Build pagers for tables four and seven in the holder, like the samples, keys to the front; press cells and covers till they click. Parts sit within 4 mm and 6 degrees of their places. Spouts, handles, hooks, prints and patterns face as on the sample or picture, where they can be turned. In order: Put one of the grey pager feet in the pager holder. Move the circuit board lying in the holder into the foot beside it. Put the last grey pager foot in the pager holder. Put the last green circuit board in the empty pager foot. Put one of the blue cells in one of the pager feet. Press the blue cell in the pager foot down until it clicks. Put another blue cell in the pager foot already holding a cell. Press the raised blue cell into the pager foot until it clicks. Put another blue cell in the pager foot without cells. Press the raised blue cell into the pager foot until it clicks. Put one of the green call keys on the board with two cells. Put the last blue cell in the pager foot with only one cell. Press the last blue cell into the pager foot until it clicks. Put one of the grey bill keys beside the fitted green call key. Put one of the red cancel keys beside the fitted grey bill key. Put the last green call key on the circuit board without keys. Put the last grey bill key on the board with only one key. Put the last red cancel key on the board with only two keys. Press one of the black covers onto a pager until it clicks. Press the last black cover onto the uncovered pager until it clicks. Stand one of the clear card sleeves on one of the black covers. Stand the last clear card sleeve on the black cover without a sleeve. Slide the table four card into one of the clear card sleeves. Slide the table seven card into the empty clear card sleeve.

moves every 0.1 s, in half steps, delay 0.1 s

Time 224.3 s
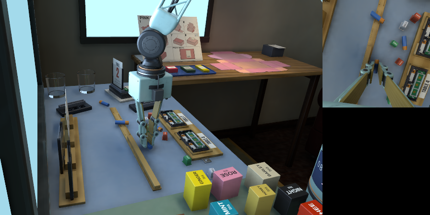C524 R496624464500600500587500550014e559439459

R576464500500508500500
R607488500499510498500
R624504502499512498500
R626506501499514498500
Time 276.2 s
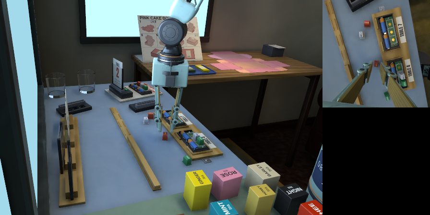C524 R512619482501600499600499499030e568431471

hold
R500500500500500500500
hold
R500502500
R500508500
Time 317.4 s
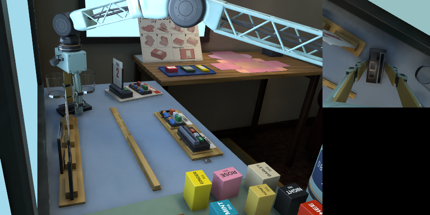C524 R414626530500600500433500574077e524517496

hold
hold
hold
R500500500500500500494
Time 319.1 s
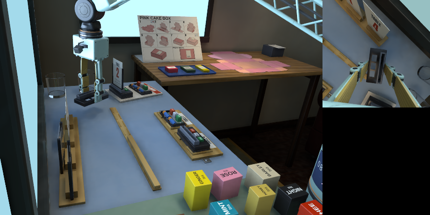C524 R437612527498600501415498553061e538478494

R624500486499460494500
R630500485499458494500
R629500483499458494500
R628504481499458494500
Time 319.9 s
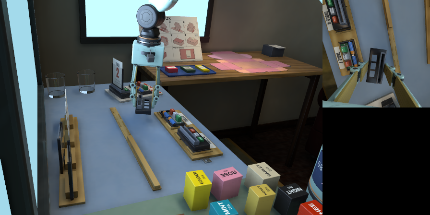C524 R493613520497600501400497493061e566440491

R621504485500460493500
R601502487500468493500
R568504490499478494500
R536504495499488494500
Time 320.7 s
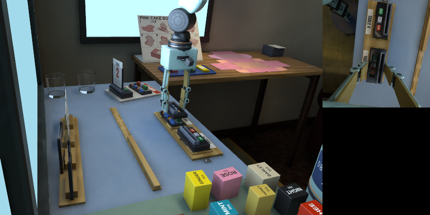C524 R521614516500600500407500463061e578429491

hold
hold
R498508501
R498514501
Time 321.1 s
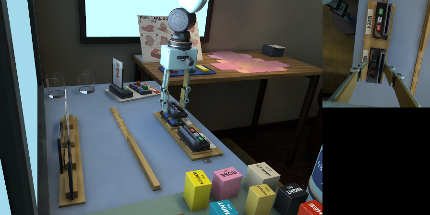C524 R521614516500600500407500463061e578429491

R498520501
R500520500
R500516500
R500512500
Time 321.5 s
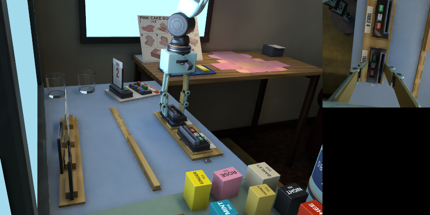C524 R520618516500600500407500463061e575431493

R500510500
R500512500
R500510500
R500508500
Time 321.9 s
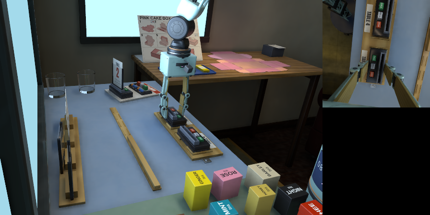C524 R520621516500600500407500463061e574433493

hold
hold
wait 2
R500500500500498500510
R500500500500498500509
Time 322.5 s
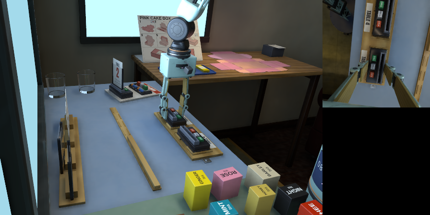C524 R520621516500600500407500463061e573433493

hold
hold
hold
hold
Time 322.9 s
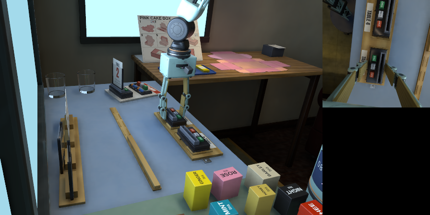C524 R520621516500600500407500462071e573433493

R500494500
R500482500
R498456497
R494424490
R480400470499502498460
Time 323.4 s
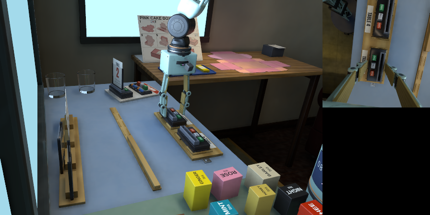C524 R520617516499600500407500462071e576430492

R462390443499502498460
R444408417499502498460
R435438401500500500464
R428470392499500498500
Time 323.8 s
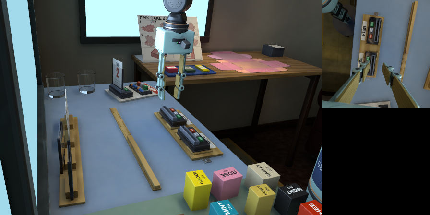C524 R513595505499600500407500464043e585420480

R426492388497502499500
R424502389
R426504388
R428504389497502502500
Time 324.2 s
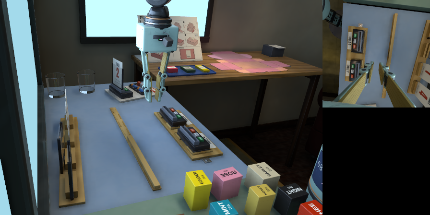C524 R499591484500600501406501465022e579422466

R427506390
R427506387
R426506388
R426506388498502504500
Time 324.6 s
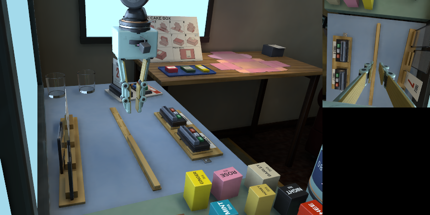C524 R482591457501600501406501466022e570429453

R426506388
R427508387496502505500
R426508388
R427508390
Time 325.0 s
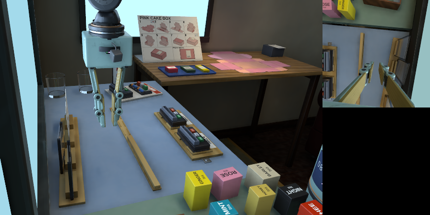C524 R466592433501600501405501467022e560438440

R430506392497502502500
R440506410
R455506434
R471504459
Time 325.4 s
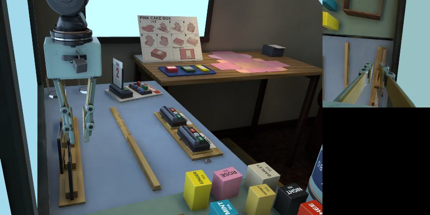C524 R453592412501600501405501469022e552449427

R487504482
R497504495498500504500
hold
hold
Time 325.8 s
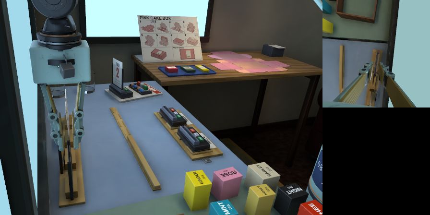C524 R448593405500600500405500469022e550452425

hold
R501510502
R498520501500502500500
R498528501
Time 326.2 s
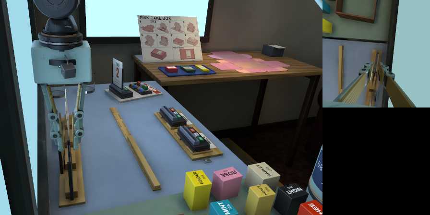C524 R448594405499600500405499469022e550452425

R500528500
R500526500
R500522500
R500516500
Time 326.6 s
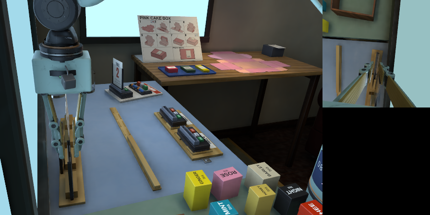C524 R448600405499600500405500469022e548455424

R500510500
hold
hold
R500498500498500501485
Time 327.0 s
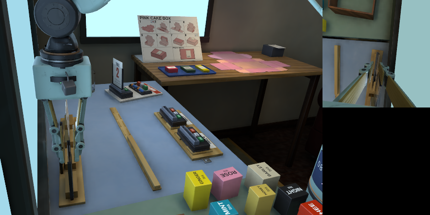C524 R448602405499600500405500469022e547456424

hold
R500500500500500500500
hold
hold
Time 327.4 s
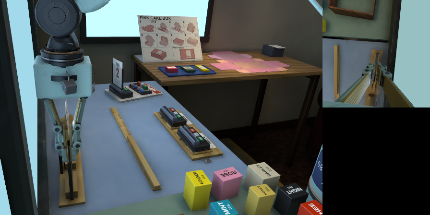C524 R448602405499600499405499469007e547456424

R500502500500500500497
hold
hold
R500486500
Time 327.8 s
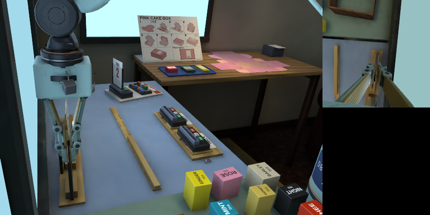C524 R448602405499600499405499469006e547456424

R501468502
R508440507
R518426515
R545440534
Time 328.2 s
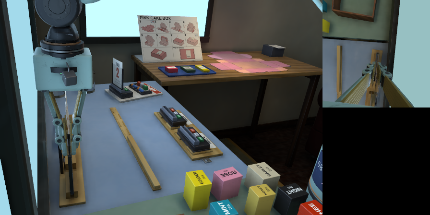C524 R448596405499600500405499469006e550452425

R571468554502498499500
R590490570
R603496577501498497500
R608500583500498496500
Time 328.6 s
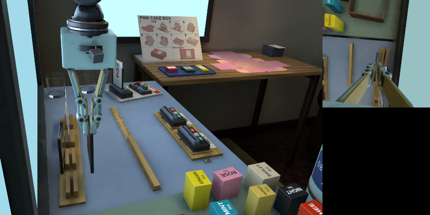C524 R462587416498600500405498468006e562437432

R608502583500496496500
R606502582
R606502582501498495500
R608504583503498494500
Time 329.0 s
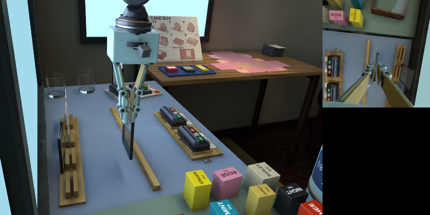C524 R485587434497600499406497467006e576424442

R608504583503498494500
R608504583503496494500
R606504582
R602504580
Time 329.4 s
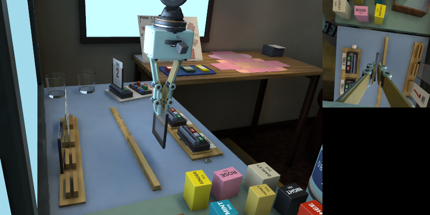C524 R509588453498600499407497465006e589414452

R597504575502498496500
R579504560
R555502542503498494500
R529502522
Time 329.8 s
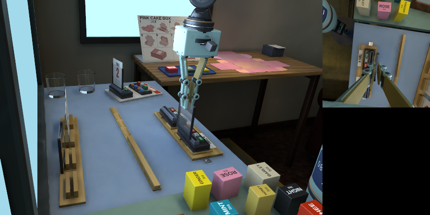C524 R530589469497600498407497463006e600408460

hold
R501502502
hold
hold
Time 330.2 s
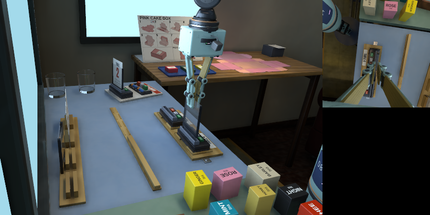C524 R533589471500600500407499463006e601408461

hold
R498506501
R498510501
R498512501
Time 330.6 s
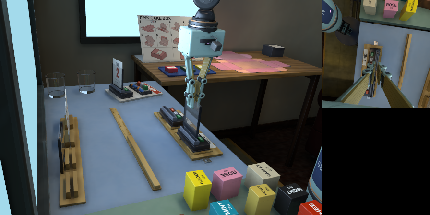C524 R533590472500600500407500463006e600408461

R500510500
R500510500
R500508500
hold
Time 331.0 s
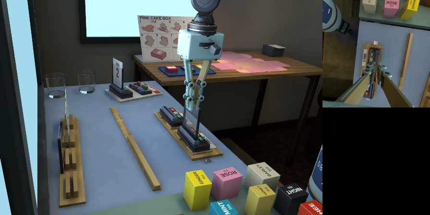C524 R533592472500600500407500463006e598409462

hold
hold
R500506500
R500510500
R500514500
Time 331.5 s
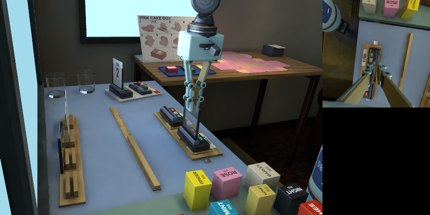C524 R533593472500600500407500463006e597410462

R500512500
R500514500
R500514500
R500520500
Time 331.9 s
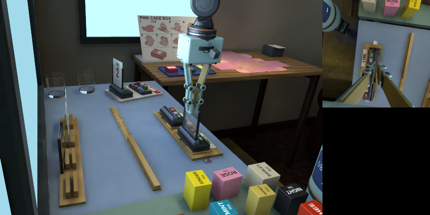C524 R533595472500600500407500463006e595411462

R500524500
hold
hold
R500528500
hold
R500530500
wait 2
R500516500
R501504502501500502512
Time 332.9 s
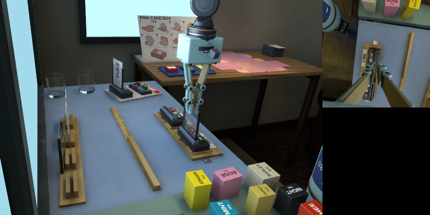C524 R533595472500600500407500463006e595411462

R501502502
R500502500
hold
R500496500
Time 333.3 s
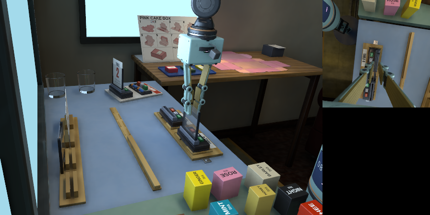C524 R533595472500600500407500463018e596411462

R500490500
R500480500
R500466500
R495460499500500500515
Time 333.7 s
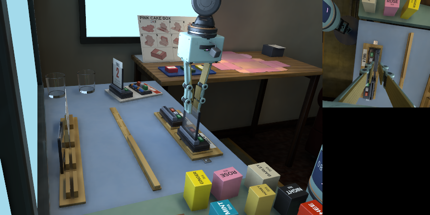C524 R533593472500600500407500463018e598410462

R482472492
R460490484500502500500
R428500472
R405502460498504501500
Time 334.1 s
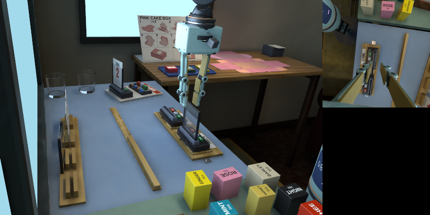C524 R529587470499600500407499463034e600408460

R389506456
R385506454498504504500
R382508453499506505500
R382508453500506507500
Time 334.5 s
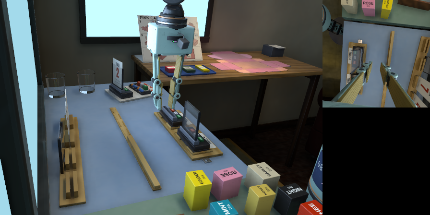C524 R506587461500600500406500466033e586416455

R381510451498504508500
R381510451498504508500
R382512453498504508500
R382512453498504508500
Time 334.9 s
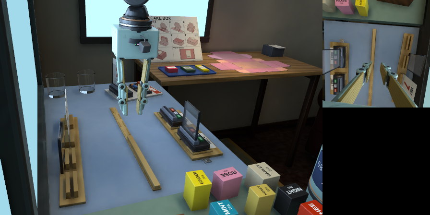C524 R480589450499600500405499470034e571427450

R381512454498504508500
R380510452498504508500
R386510455498506508500
R394510457
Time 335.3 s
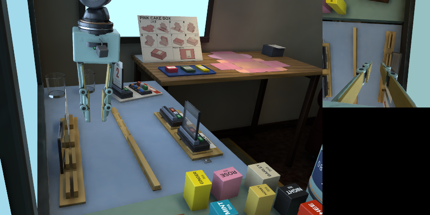C524 R458591441497600500404497472033e556442444

R419508468498502508500
R447506480498502508500
R474502492
R491504496
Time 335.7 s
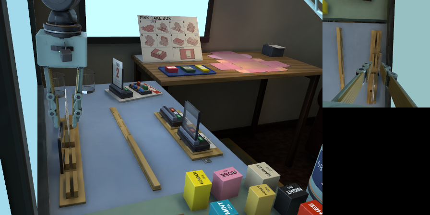C524 R438593433496600499403496475033e545455440

hold
hold
hold
R498510501
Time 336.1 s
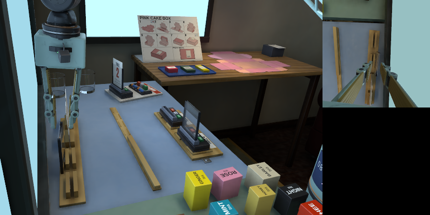C524 R436593432494600499403493475034e546455440

R498520501
R498528501
R500528500
R500526500
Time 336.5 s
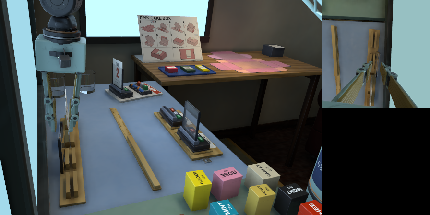C524 R435597432493600499403493475033e544456440

R500522500
R501516502
R500510500
R500506500
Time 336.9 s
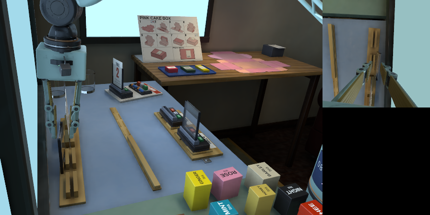C524 R435602432493600499403493475033e543458440

hold
R500500500500500500474
hold
hold
